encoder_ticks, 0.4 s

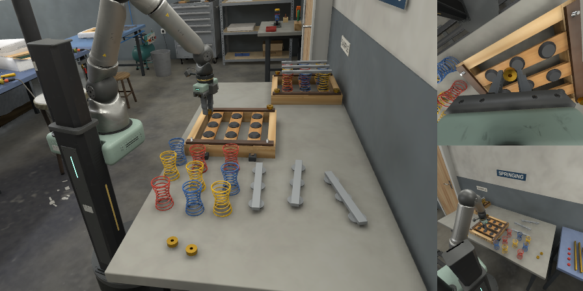R joints 99 22 45 126 -25 40 -119, 237 -340 126, 0 -1 -100, 99 -13 0, 29. Torso joints 489. Base. Camera -841 -911 628, 79 39 -48, 41 -91 -6
3170,2299,2557,3485,1765,2506,689,29,489,0,0,2048

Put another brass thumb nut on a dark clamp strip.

3087,2377,2675,3450,1653,2554,450,0,490,0,0,2048
